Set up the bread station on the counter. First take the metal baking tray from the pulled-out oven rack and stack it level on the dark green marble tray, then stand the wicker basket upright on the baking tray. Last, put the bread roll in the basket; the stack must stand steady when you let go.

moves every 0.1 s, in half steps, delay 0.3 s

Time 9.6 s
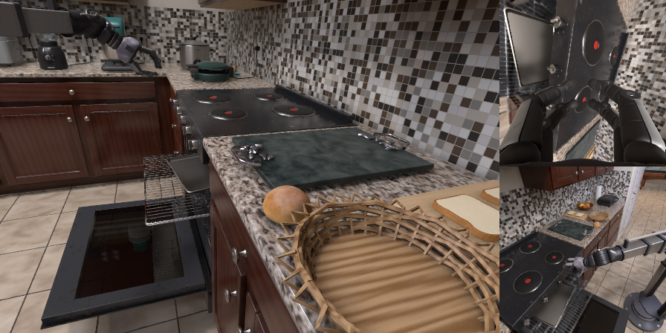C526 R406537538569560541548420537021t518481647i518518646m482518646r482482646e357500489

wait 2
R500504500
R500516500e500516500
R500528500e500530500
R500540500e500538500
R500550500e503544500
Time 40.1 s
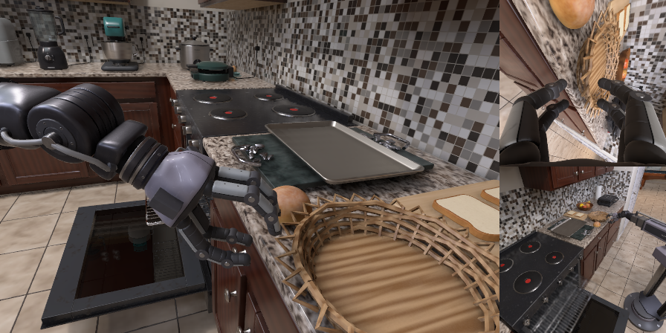C526 R506559322584555495554416497046t518469647i518531647m482531646r482469646e430524329

hold
R503500500
R514502499501500502500
R532502497
R550504495500500503500
R559508493501498504500
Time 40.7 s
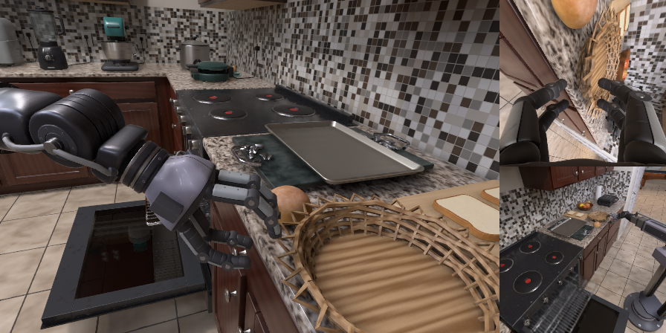C526 R507559322584554495554416497046t518469647i518531647m482531646r482469646e430526329

R555514494502500509500
R545520494500500513500
R526522497500500513500
R512518498502500512500
R503510500501500507500
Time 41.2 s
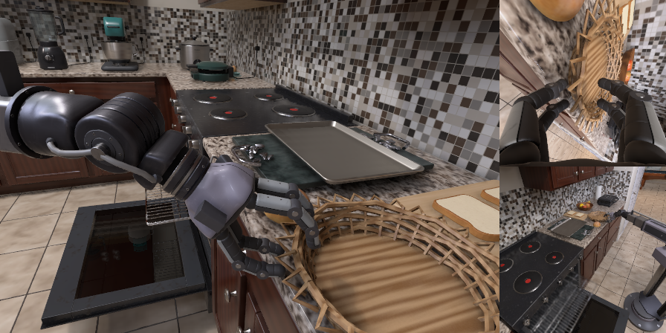C526 R519562320581559496558419496046t518469647i518531647m482531646r482469646e443526327

hold
hold
hold
hold
hold
hold
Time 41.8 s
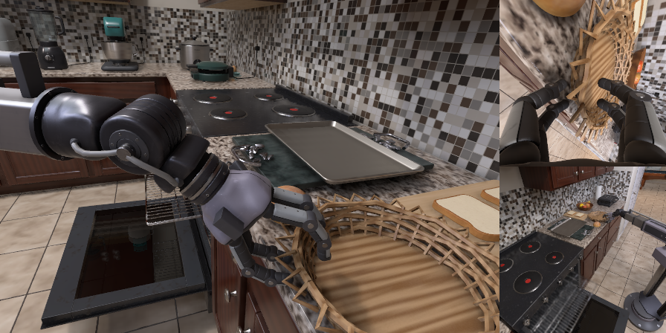C526 R522565320577564496564423496046t518469647i518531647m482531646r482469646e450526327

hold
Rt500506500i500495500m500495500r500505500
Rt500511500i500489500m500489500r500511500
Rt500512500i500488500m500488500r500512500
Rt500512500i500488500m500488500r500512500
Rt500503500i500495500m500495500r500505500
Rt500498500i500495500m500495500r500505500
Rt500506498i500493498m500494498r500506498
Rt500518493i500479491m500479491r500521491
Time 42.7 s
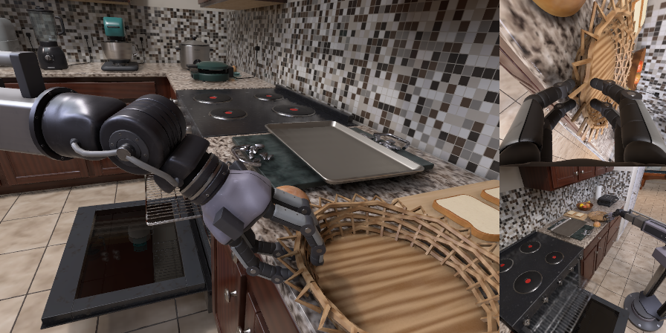C526 R522565320577564496564423496019t518483647i518518647m482518646r482482646e449526327

Rt500527487i500468481m500469482r500533481
Ri500467480m500468481r500533481
Rt500520490i500470483m500471484r500528485
Rt500519491i500472485m500474486r500526487
Rt500518491i500473486m500475487r500525487
Rt500517492i500474487r500524488
Ri500475487
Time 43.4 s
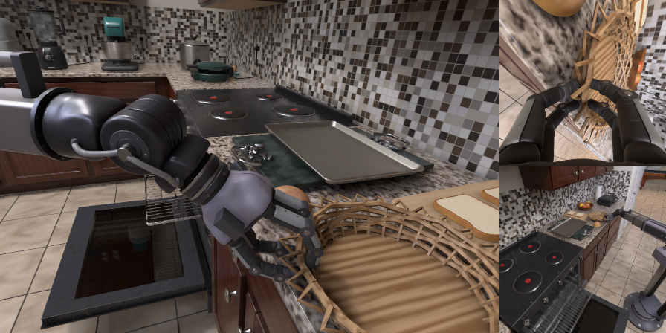C526 R522565320577564496564423496011t519487645i518514646m482513645r482487645e450526327

Ri500474487m500476488r500523489
R500496500
R500488500i500475487e499490498
R500474500t500516492e499476498
R499466498e499468498
R499468498e497472500
R500482500
R500494500500500497500t500517492i500474486m500475487
R500498500
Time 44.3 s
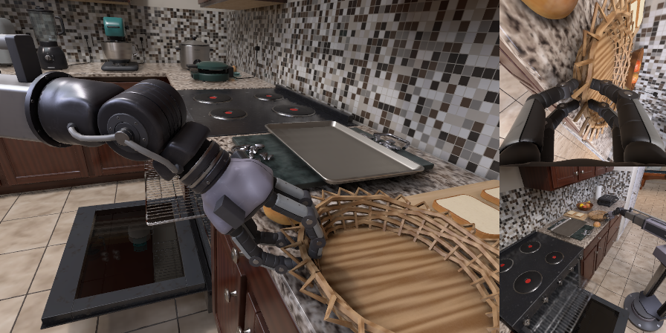C526 R522560320577564496564423496011t519487645i518514646m482514645r482486645e450522327

hold
hold
R500490500499500493500
R498482501498500488500
R497472500499500483500
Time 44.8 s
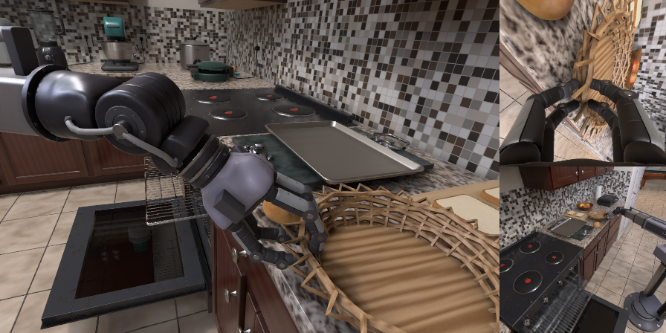C526 R522559320577564496564423496011t519487645i518514646m482514645r482486645e450520327

R497466500499500480500
R498462501499500477500
R499462508499500477500
R500464531498496478500
R502468558499494480500
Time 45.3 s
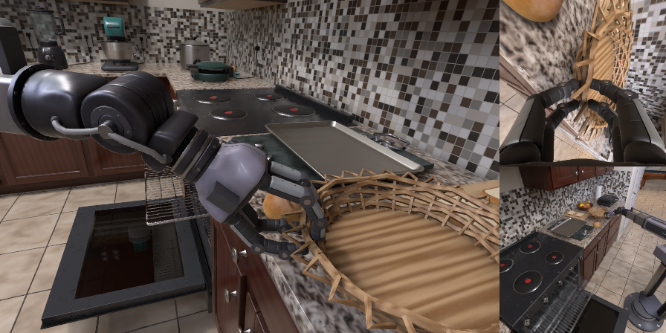C526 R522554320584555496555416497011t519487645i518514646m482514645r482486645e446520327

R504478583500492487500
R506488599499490493500
R507494606500488497500
R509496605502488499500
R507496606500488500500
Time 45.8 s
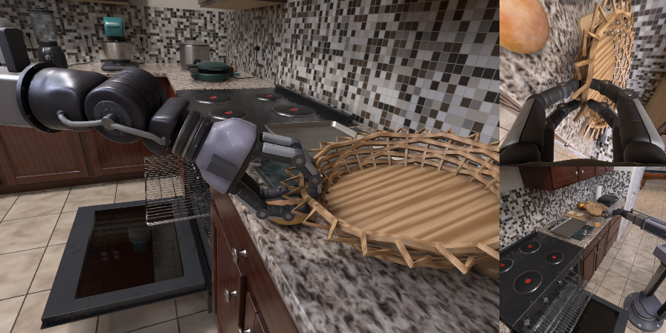C526 R522547333591542499542409499011t519487645i518514646m482514645r482486645e442521335

R507496603499490498500
R507496606499488498500
R507498606502488499500
R506498604502488499500
R507498603500488497500
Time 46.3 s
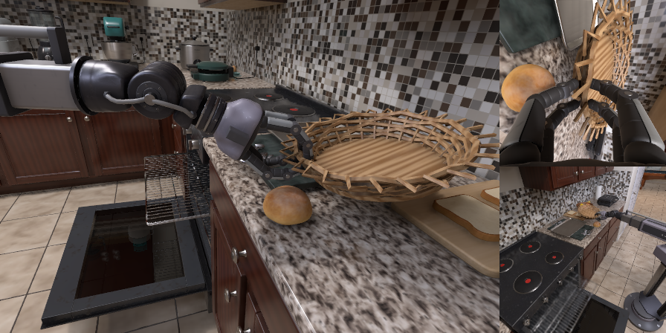C526 R525546361590543507542410504011t519487645i518514646m482514645r482486645e444520353

R507498603500488497500
R507498606502488499500
R506496604500490500500
R506496604500490500500
R507500603500488500500
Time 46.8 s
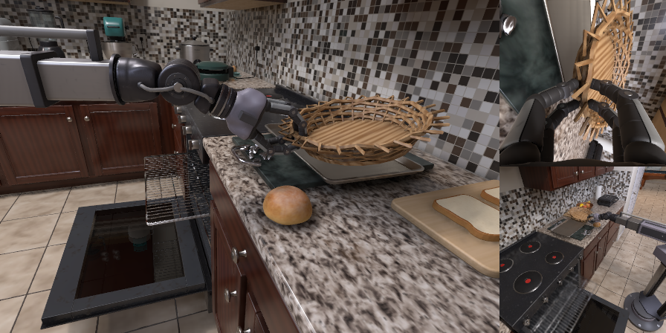C526 R527547388589542517542409508011t519487645i518514646m482514645r482486645e447521372

R506504599500488503500
R507514577498492507500
R505524553497494513500
R503530529496496517500t499517493i501473486m501474487r501523490
R500530510496498517500
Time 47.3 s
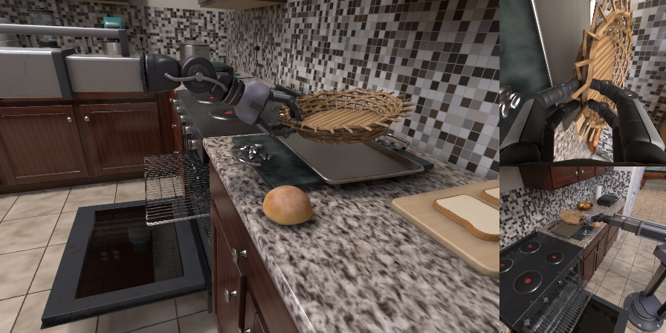C526 R528548414586545524543411512011t519487645i518514646m482514645r482486645e451520390

R500528503496500514500
R500522500496500511500i501475487m501475487r501522490
R500518500496500511500t500516493i501476487m501477488r501521490
R500512500496500508500t500515493i501476488m501478489r501520491
R500508500499500506500i501477488m501478488r501520491
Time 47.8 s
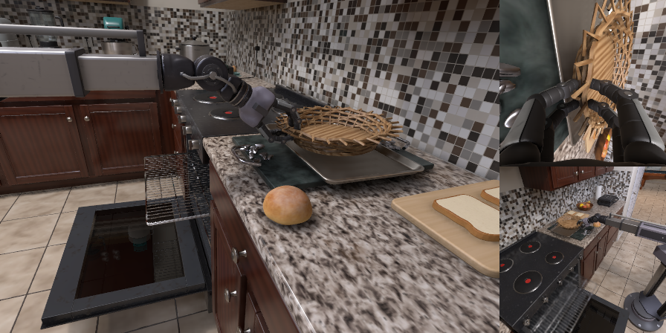C526 R529556420579557524555418516011t518487646i518514646m482513645r482486645e456520397

R500506500500500503500i501477489m501478489r501520492
Ri501476488m501478489r501519492
Ri501476488m501478489r501520492
hold
hold
